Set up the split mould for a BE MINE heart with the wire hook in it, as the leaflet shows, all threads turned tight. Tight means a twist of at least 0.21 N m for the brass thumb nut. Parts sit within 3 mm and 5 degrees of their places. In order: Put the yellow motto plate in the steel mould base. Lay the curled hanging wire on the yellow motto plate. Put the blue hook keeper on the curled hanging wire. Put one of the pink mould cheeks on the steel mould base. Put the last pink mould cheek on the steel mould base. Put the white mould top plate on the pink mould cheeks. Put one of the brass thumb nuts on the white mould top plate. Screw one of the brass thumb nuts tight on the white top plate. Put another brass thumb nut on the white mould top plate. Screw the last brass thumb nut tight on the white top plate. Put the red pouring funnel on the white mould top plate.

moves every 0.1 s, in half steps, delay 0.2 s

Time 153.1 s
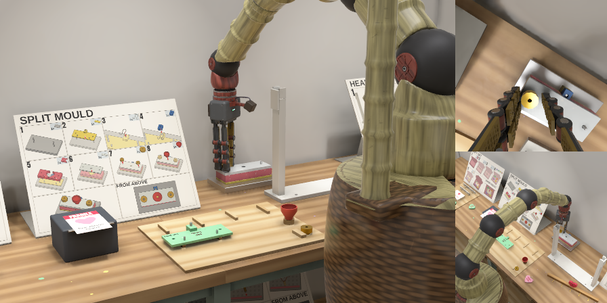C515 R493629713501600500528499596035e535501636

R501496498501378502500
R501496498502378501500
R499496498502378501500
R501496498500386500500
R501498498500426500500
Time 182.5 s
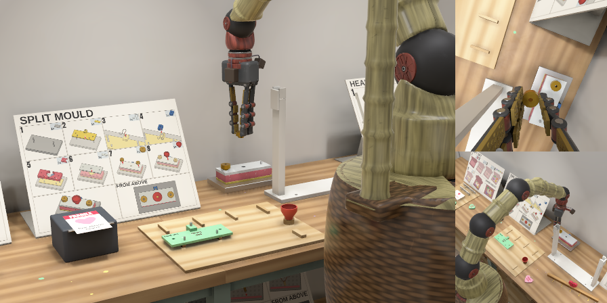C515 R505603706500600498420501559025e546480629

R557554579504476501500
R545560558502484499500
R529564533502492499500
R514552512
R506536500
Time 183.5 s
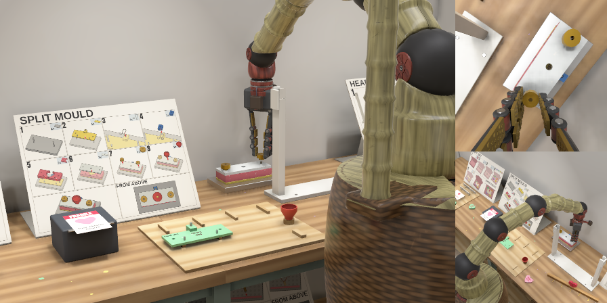C515 R519624727500600500409500542025e550500643

hold
R499494496
R498494494
hold
hold
hold
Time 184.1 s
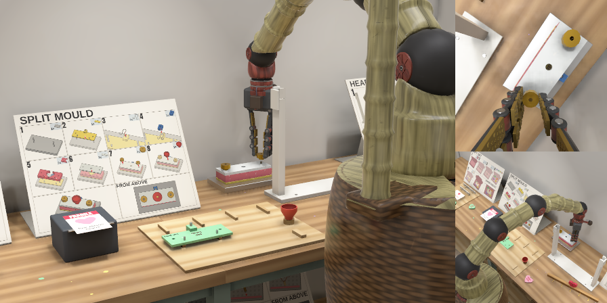C515 R518624726500600500409500542025e550500642

R499498498
R499502498502500499500
R499506496
R501508496
R501508496
R501508498
R501496498
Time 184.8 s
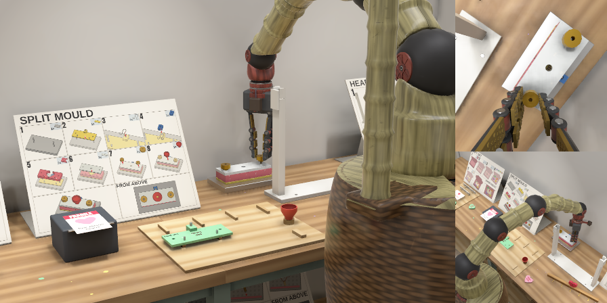C515 R518626726501600500409500542025e549501643

hold
hold
hold
hold
hold
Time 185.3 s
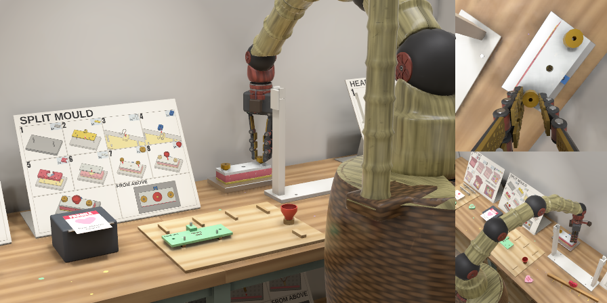C515 R518627726501600500409500542025e549501643

R501496498500548500500
R502498499500596500500
R502498499500620500500
R502498499500622500500
R502498499500622500500
R502498499499622498500
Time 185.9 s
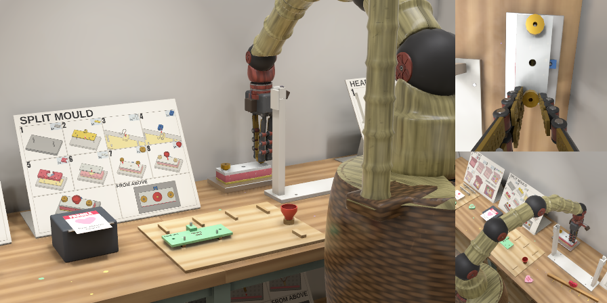C515 R518627726500600500463500593025e549501643

R502498499499622498500
R501498498500622500500
R501498498500622500500
R502498499500622500500
R502498499500622500500
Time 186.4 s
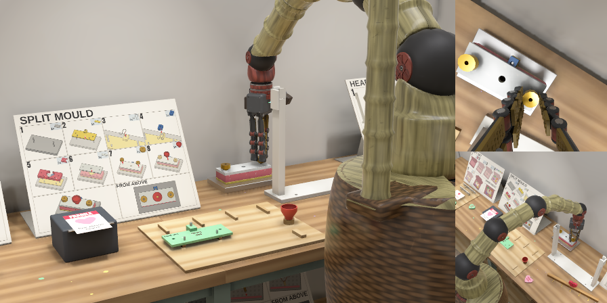C515 R519627726501600500565500576025e549501643

R502498499500622500500
R500498500500622500500
R500498500500622500500
R500498500500622500500
R500498500500622500500
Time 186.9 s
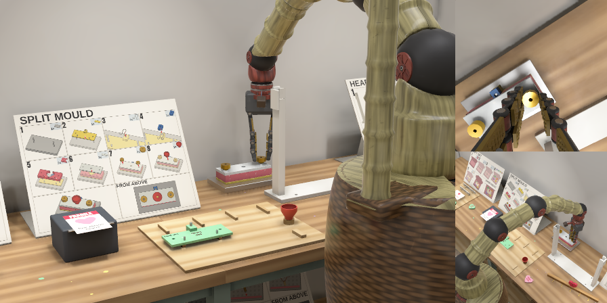C515 R518627726500600499597500477025e550502643

R500498500499622498500
R500498500499622498500
R500498500500622500500
R500498500502614499500
R502498499502574499500
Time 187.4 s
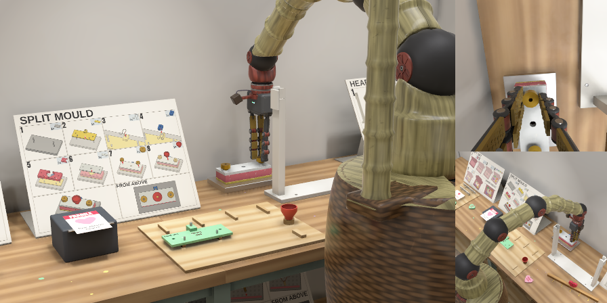C515 R518627726499600499525500403025e550501643

R502498499500530500500
R502498499500506500500
hold
hold
R501496498500500500500
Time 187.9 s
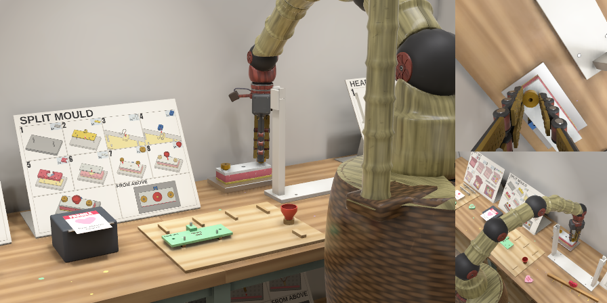C515 R518627726499600500491500400025e550501643

hold
hold
hold
R501496498500500500500
hold
hold
hold
R501496498500500500510
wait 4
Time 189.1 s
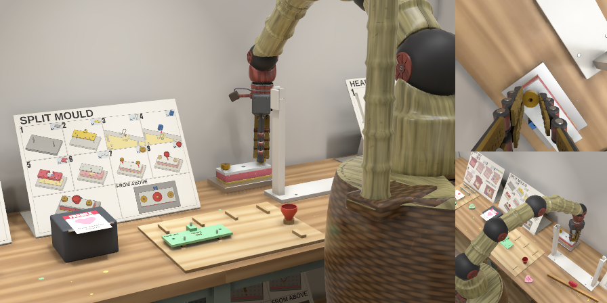C515 R518627726499600500491500400028e550501643

hold
hold
R499498498502470499500
R499498498502428499500
R501500498500398500500
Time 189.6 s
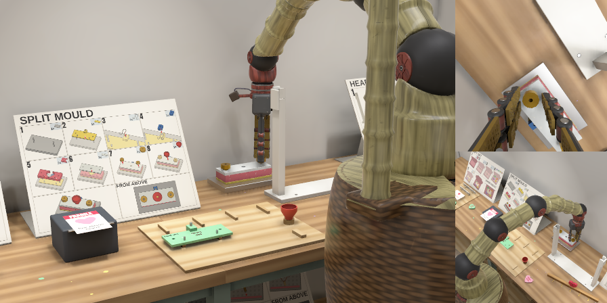C515 R518627726499600500498500400035e550501643

R502498499500390500500
R502498499501390502500
R501496498501390502500
R501498498500388500500
R501498498502388499500
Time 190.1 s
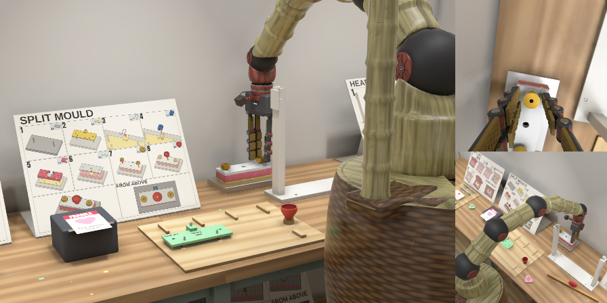C515 R518627726499600499580500440035e550502643

R499498498502388501500
R501496498501390502500
R501498498500390500500
R501498498500390500500
R499498498500388500500
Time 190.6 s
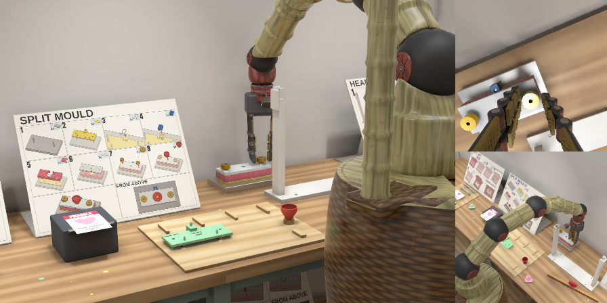C515 R519628726500600499594500534035e550502643

R499496498502388501500
R499496498502390501500
R499496498501390502500
R499498498500390500500
R499500498500390500500
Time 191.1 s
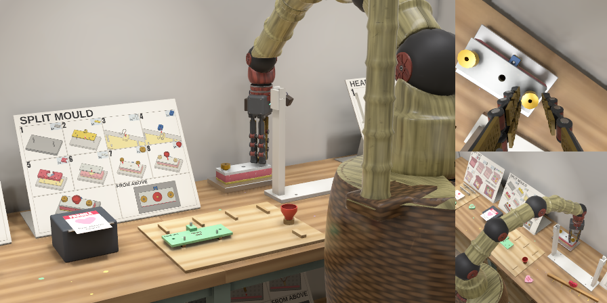C515 R518628726500600500523500597035e549502643

R499498498502388501500
R499496496502388501500
R501496496502390501500
R501498496500390500500
R501498498500416500500
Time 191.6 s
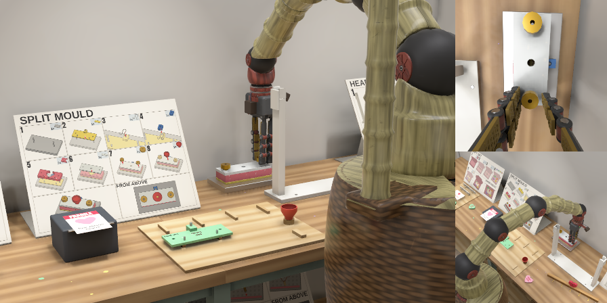C515 R518628726500600501431500572035e549502643

R499496498500460500500
R499496498500490500500
hold
R501496498500500500465
hold
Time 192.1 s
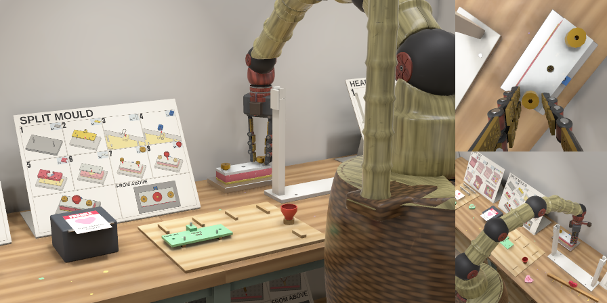C515 R518628726501600500409500541035e549502643

hold
hold
hold
hold
hold
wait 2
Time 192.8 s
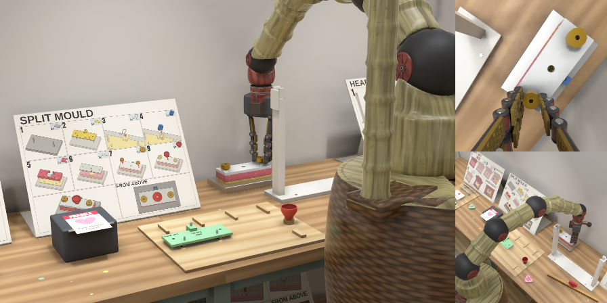C515 R518628726501600500409500541025e549502643

R499496498500530500500
R499496498500578500500
R499496498500612500500
R499496498500622500500
R499496498499622498500
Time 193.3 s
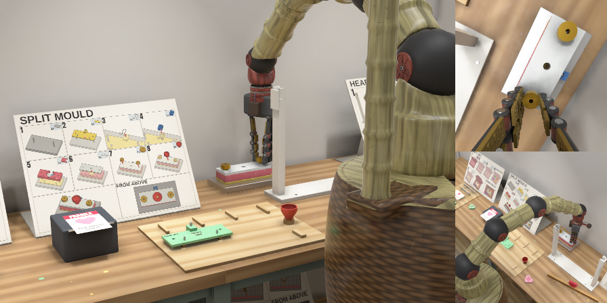C515 R519628726500600500428500570025e549502643

R499496498499624498500
R500496500499624498500
R500496500500624500500
R500496500500622500500
R500496500500622500500
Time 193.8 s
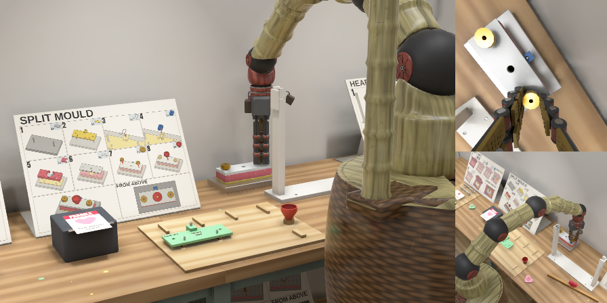C515 R519628726501600500529500596025e549503643

R500496500500624500500
R500496500500624500500
R500498500500624500500
R502498501500624500500
R502498501500622500500
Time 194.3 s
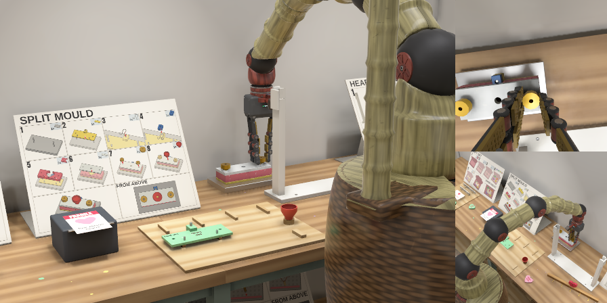C515 R518628726500600500598500519025e549502643

R502498499498622499500
R502498499498624499500
R502498499499624498500
R502498499499624498500
R502498499499622498500
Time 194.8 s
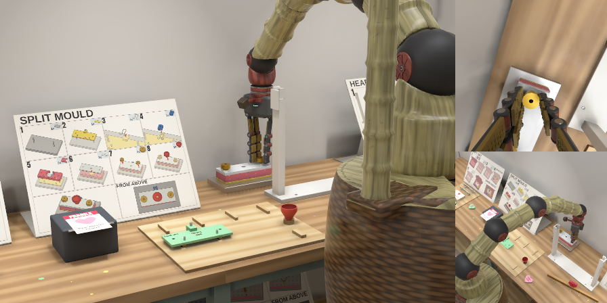C515 R518629726499600499562500421024e549502643

R504498499499592498500
R503496497500546500500
hold
hold
R503496497500500500510
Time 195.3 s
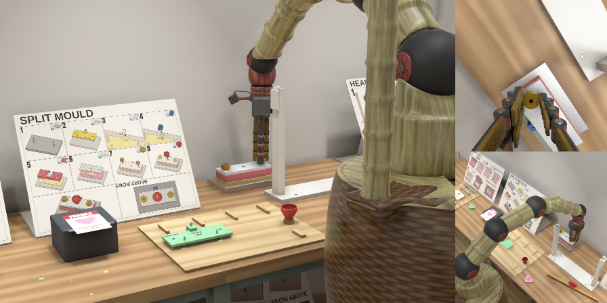C515 R518629726499600500492500400024e550502643

hold
hold
hold
hold
hold
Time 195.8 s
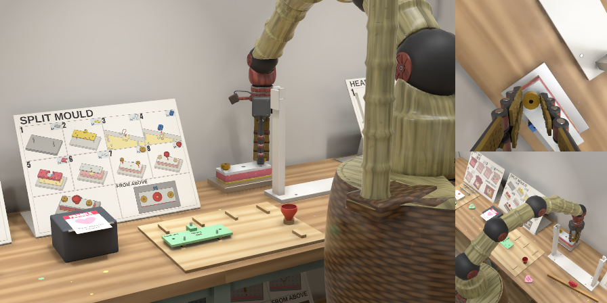C515 R518628726499600500492500400035e550502643

R499498498
R499498498500470500500
R501496498500422500500
R501496498500390500500
R501496498502380501500
R501496498502378501500
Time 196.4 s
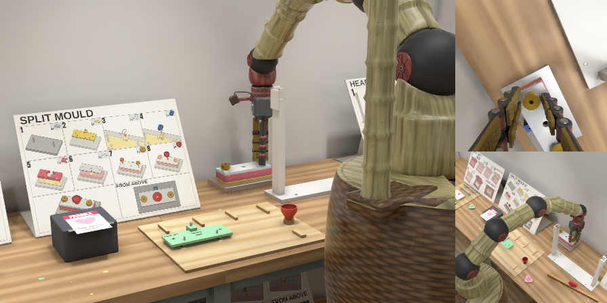C515 R518629726499600499526500404035e550502644

R501494498500378500500
R501496498500378500500
R499498498501378502500
R500496500501378502500
R500494500502378499500
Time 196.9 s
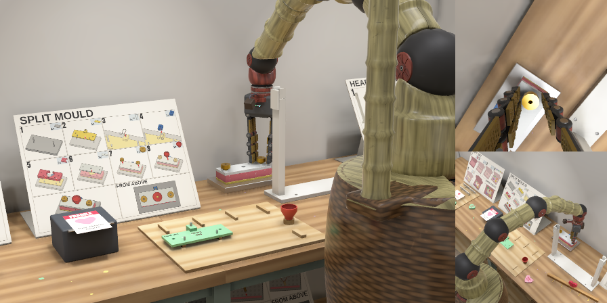C515 R519629726500600499598500479035e550503644

R501494498502378499500
R499494496501378502500
R499496498501378502500
R500496500502378501500
R501496498502378499500
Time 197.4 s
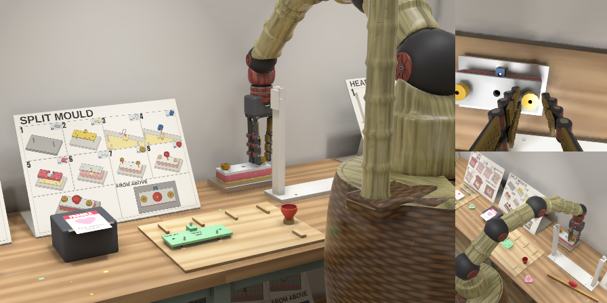C515 R518628726500600499564501577035e549503644

R499496496500378500500
R499496496500378500500
R499496498501378502500
R499496498502378501500
R501496498502380501500
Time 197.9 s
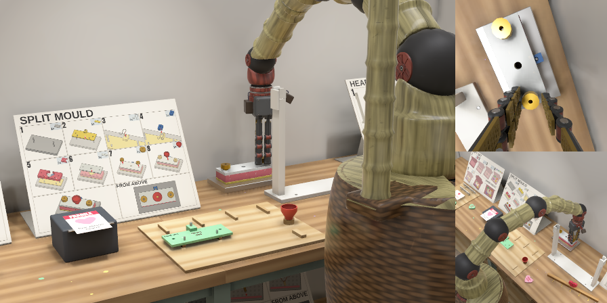C515 R518628726501600500461501592035e549503643

R501496496500410500500
R501496496500456500500
R499498498500488500500
R499496498
R501496498500500500465
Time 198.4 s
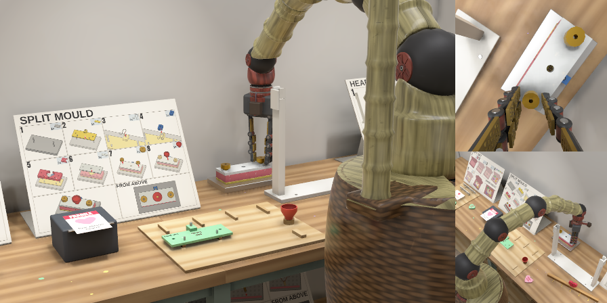C515 R518628726501600500409500542035e549502643

hold
hold
hold
hold
hold
hold
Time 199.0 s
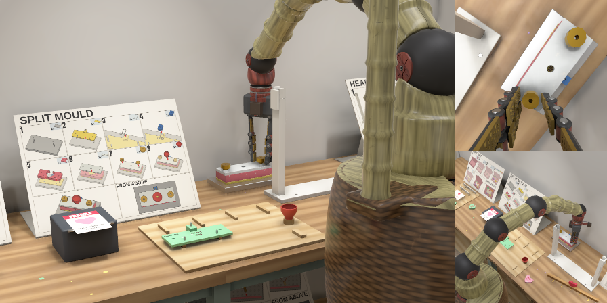C515 R518628726501600500409500542029e549502643

hold
hold
R499496498500530500500
R501496498500578500500
R501496498500612500500
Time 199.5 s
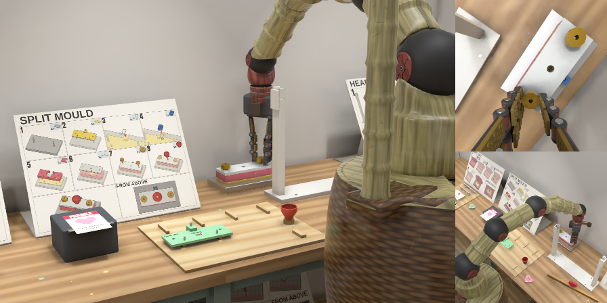C515 R518628726500600500410500543025e549502643

R501496498500620500500
R499496498499622498500
R499496498499622498500
R499496498500622500500
R499496498500622500500
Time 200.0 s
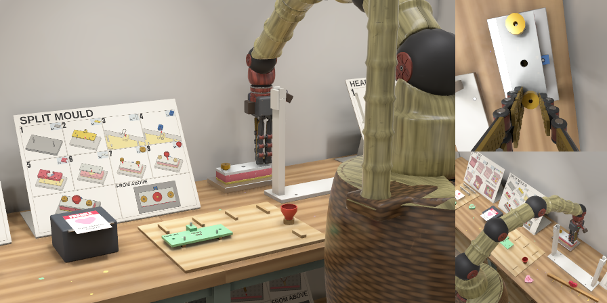C515 R518628726501600500487500599025e549503643

R502496499500622500500
R500496500500622500500
R500496500500622500500
R500496500500622500500
R500496500500622500500
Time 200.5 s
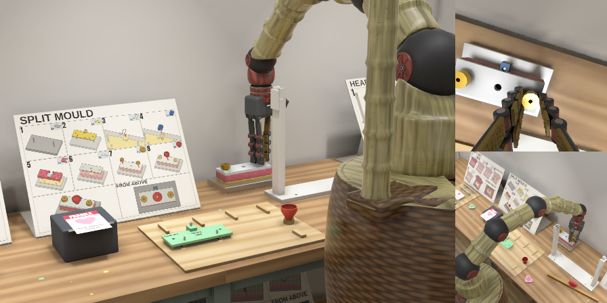C515 R519629726501600499582500558025e549503644

R500496500500622500500
R500496500502622499500
R499496498502622499500
R500496500502622499500
R500496500500622500500
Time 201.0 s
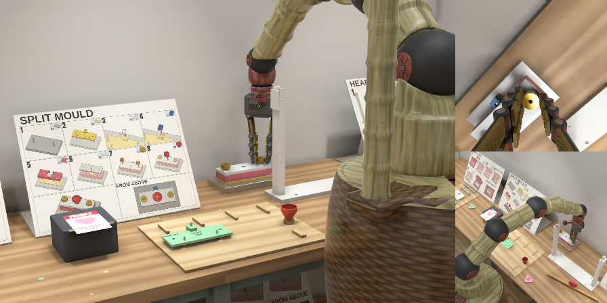C515 R518629726500600499589500454025e549503644

R500496500500622500500
R500496500499622498500
R500496500499592498500
R502496499500546500500
hold
